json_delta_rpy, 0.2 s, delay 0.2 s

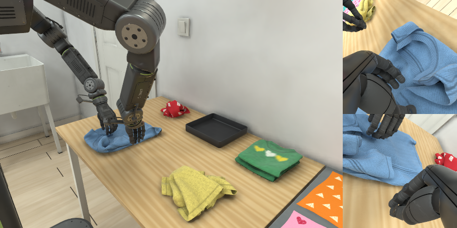R 353 -179 832, 0 0 -100, 60 80 0, 0, tips 12 35 104, 18 43 106, 4 43 106, -10 42 102, -23 44 92. L 341 31 798, 0 7 -100, 0 100 7, 35, tips 12 -16 104, 17 -64 105, 3 -63 105, -10 -64 103, -24 -65 92. Base. Camera -44 -885 1311, 58 70 -42, 77 -64 -1

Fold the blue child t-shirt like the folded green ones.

{"left": {"position": {"x": 0.2, "y": -2.0, "z": -2.0}, "rotation": {"roll": 0.7, "pitch": -0.1, "yaw": 0.0}, "grip": 0.48, "thumb": {"thumb_x": 0.0, "thumb_y": 1.0, "thumb_z": 0.0}, "index": {"index_x": 0.0, "index_y": -0.9, "index_z": 0.0}, "middle": {"middle_x": 0.0, "middle_y": -1.2, "middle_z": 0.0}, "ring": {"ring_x": 0.0, "ring_y": -0.9, "ring_z": 0.0}}}
